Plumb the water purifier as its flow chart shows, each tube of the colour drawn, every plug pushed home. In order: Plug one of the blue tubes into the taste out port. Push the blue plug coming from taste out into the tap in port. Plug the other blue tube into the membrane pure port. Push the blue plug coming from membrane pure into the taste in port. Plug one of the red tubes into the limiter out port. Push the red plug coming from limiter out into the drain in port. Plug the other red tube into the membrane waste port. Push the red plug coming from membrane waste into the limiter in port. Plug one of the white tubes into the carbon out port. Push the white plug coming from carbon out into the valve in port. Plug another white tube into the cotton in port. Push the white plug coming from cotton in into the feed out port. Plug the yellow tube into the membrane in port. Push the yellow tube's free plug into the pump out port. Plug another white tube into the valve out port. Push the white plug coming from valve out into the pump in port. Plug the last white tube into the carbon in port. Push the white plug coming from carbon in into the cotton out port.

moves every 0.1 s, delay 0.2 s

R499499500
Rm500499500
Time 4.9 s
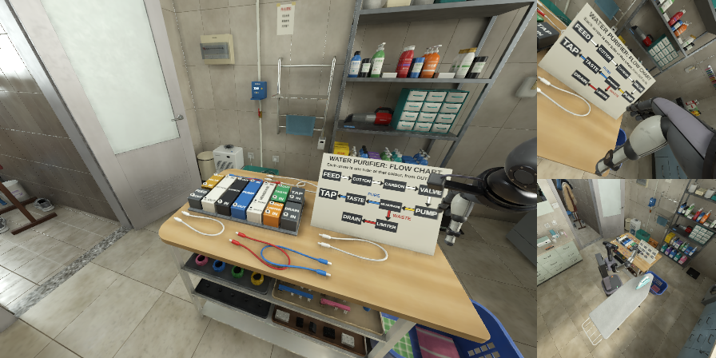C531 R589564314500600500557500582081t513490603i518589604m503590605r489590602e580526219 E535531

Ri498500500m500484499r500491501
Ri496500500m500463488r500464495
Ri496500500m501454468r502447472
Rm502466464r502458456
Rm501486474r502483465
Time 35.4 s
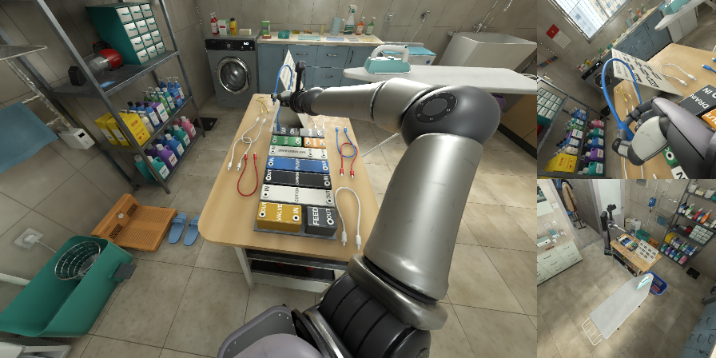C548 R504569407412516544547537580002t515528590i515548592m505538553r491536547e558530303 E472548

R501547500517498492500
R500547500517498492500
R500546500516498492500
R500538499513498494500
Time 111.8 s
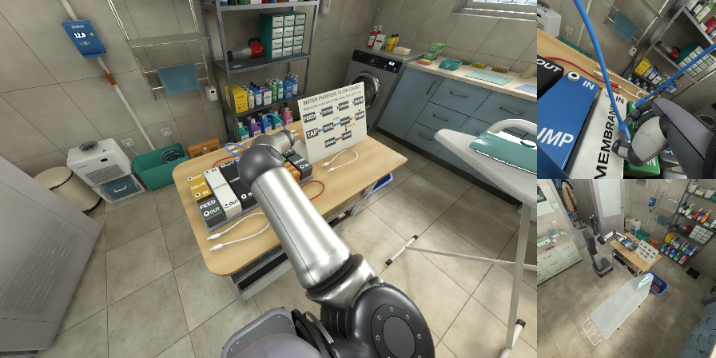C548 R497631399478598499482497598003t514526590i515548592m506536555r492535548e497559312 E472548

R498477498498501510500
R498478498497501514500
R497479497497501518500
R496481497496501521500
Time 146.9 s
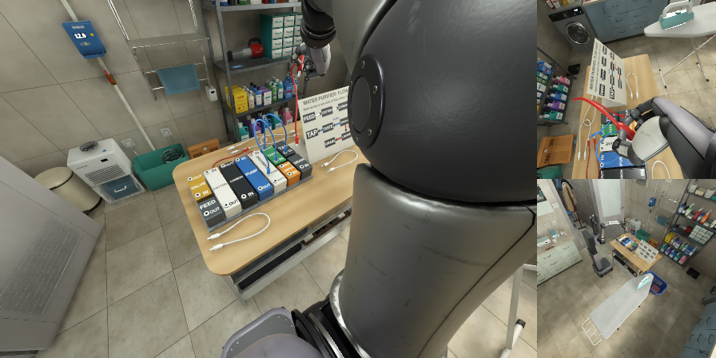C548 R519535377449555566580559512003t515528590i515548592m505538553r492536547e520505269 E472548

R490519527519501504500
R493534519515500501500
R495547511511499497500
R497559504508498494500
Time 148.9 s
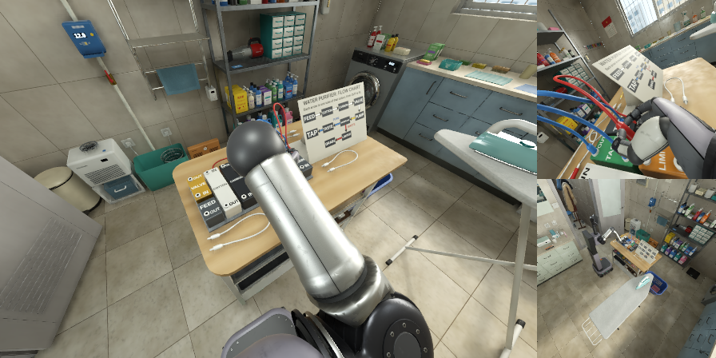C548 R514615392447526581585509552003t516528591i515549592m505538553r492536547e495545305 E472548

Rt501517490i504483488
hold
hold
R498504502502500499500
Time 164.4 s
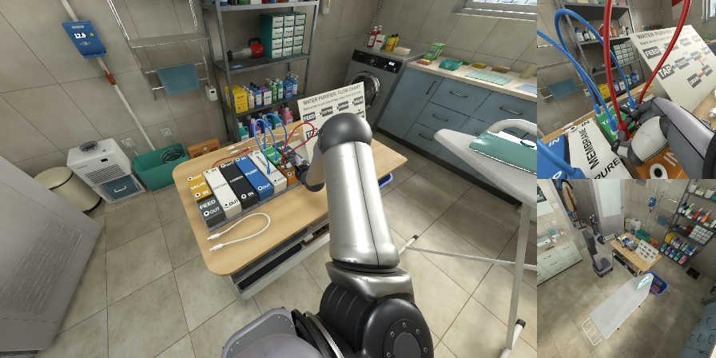C548 R513627391419541543545496589004t515526591i515547592m506538552r492536547e534547318 E472548

R499504499500501492500t501517492i503484490m500499501
R499505499502500491500t502520488i504481486
R500506500504500493500t502523486i503479484
R501507499505500495500t503525484i505477481
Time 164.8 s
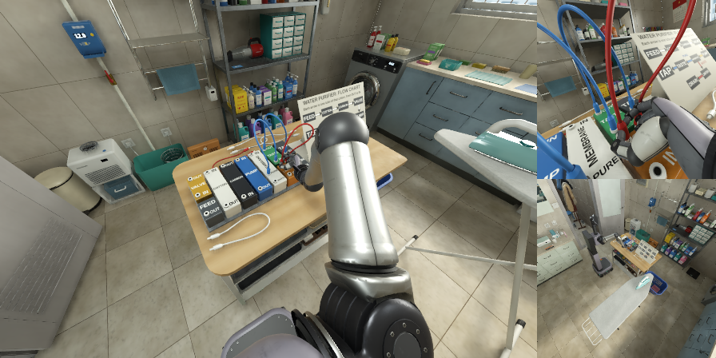C548 R513628391422545544546493589004t516526591i517547592m506538553r492536547e533546319 E472548

R502506498504500497500t503527481i506476478
R501506498504500497500i506475478
R500507498503500497500t501527480
R499508498503500497500t501527480
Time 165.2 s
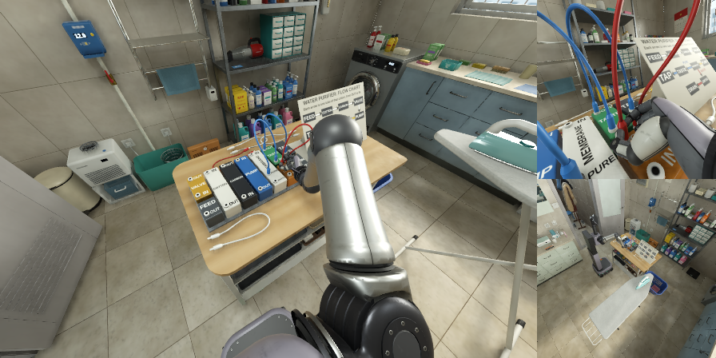C548 R514629392424546546545486588003t518527591i516547592m506537553r492536547e531548319 E472548

R498508499503500498500
R497509499503500498500
R497509499503500498500
R498509498503500497500
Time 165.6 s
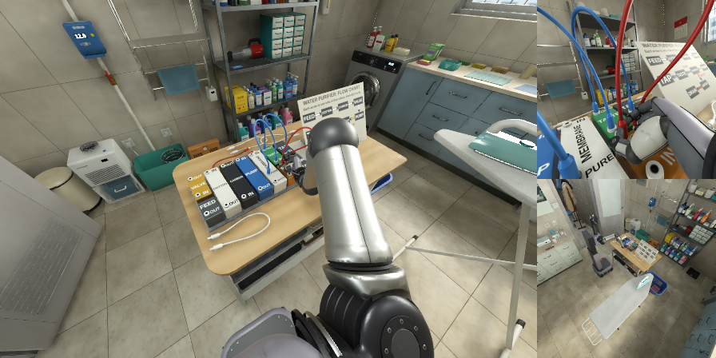C548 R514629392425546548545480587002t520528591i516547592m506537553r492536547e530550320 E472548

R499510498502500497500
R499510498501500498500
R500510498500500499500
R499507498501500499500
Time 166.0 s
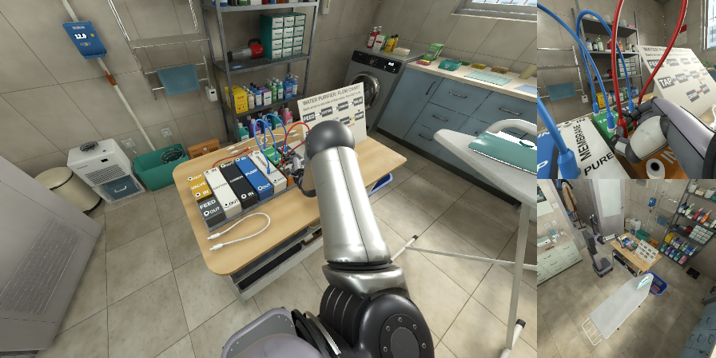C548 R514630392427545550544476586002t521528591i516548592m506537553r492536547e529551321 E472548

R499507499
R499507498501500498500
R499507498502500498500
R499507497503500498500
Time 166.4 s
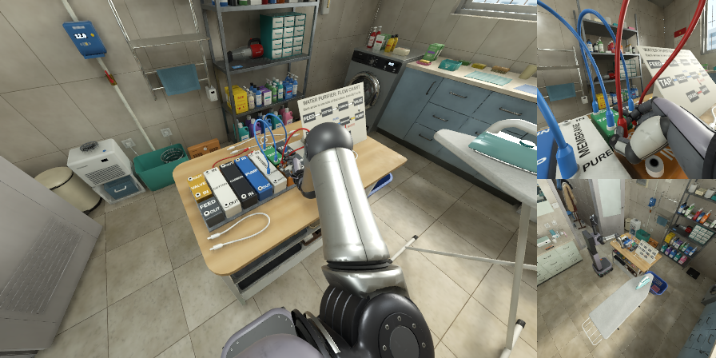C548 R514631392427545551544474586002t521528591i515548592m506537553r492536547e529553321 E472548

R499507497503500498500
hold
hold
R499506497
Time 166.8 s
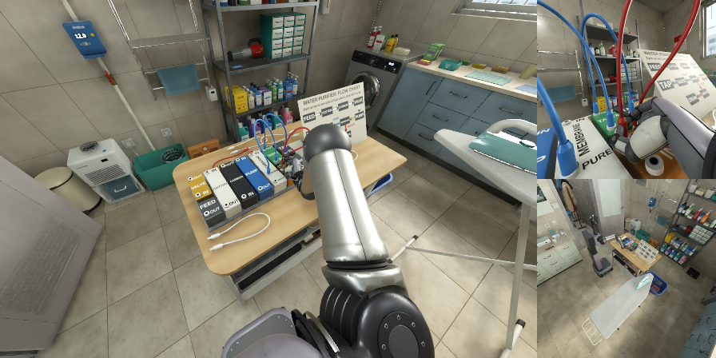C548 R514631392428544553543469585001t521529590i515548592m506537553r492536547e528554321 E472548

hold
hold
R500502498
R500498499500500500500t498520487i505478484
R500497499t499507496i502491496
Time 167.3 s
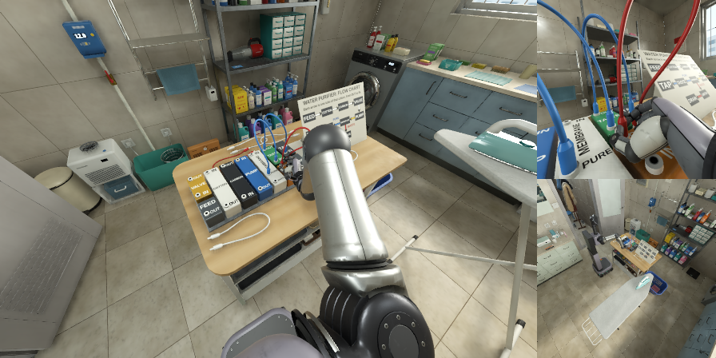C548 R514631391428544553543469584001t521530590i515548593m506537553r492536547e528554321 E472548

Rt500499500i500501500
Rt500498499i499502500
Rt500497499i499503499
Rt500497499i499504499
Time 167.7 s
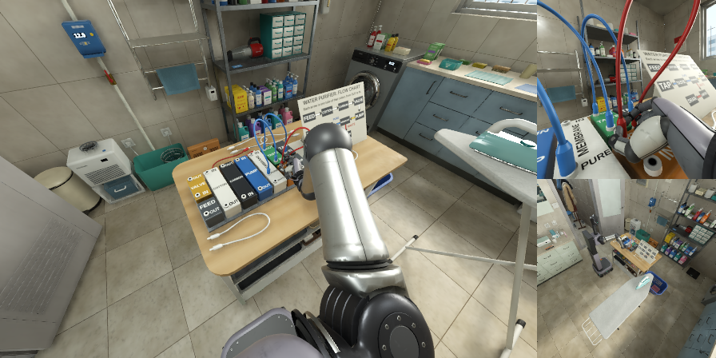C548 R514630391428544553543469585003t522528591i516550593m506537553r492536547e528553320 E472548

Rt497494500i500507499m500499504r500499504
Rt495496500m500500505
Rt495498501i500503500m500500505r500499504
Rt496500500m500500505r500499504
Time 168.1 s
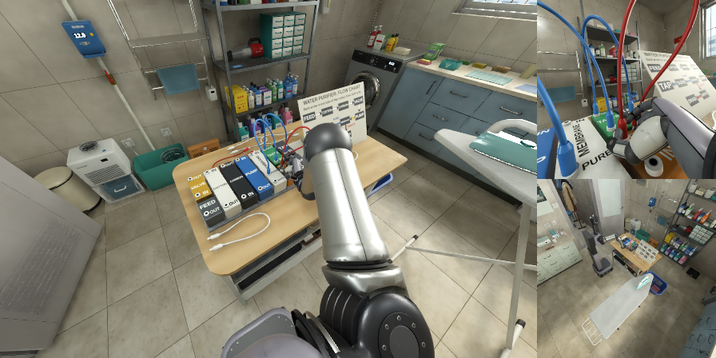C548 R514630391428544553543469584011t520523590i515556592m506537555r492535549e529553320 E472548

R500498499t497499500i499501500r500499504
R504496497m500500503r500499503
R509493494
R518489490r500500501e506490497
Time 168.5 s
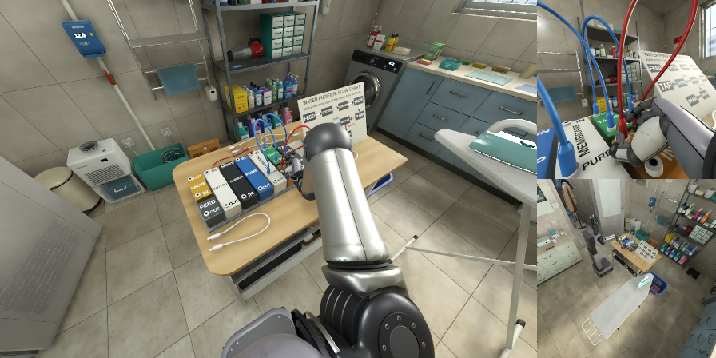C548 R514630391428544553543469584013t515522590i514558592m506537561r492534554e529553320 E472548

R524486487
R523486487
R518488489
R510493493
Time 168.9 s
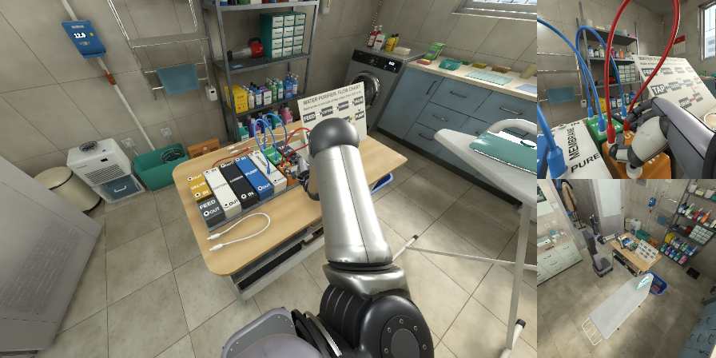C548 R520627388428544554543469584014t514521590i514558592m506537562r492534555e530550319 E472548

hold
hold
hold
hold
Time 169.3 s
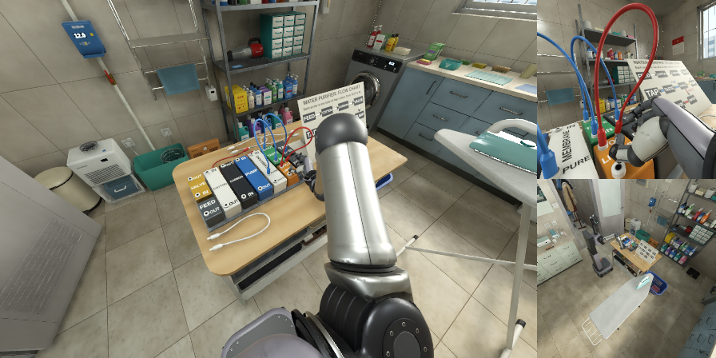C548 R524624386428544553543469584014t514521590i514558592m506537562r492534555e533547318 E472548

hold
R503496492t500502500i501498499
R508493483t500507498i501493497m500500498r500500499
R515489470t500503499i500497499m499500500r500499500
R520487462t501507498i501493498m500500498r500500498
R519488463t500498501i500500501m500500501r500500501
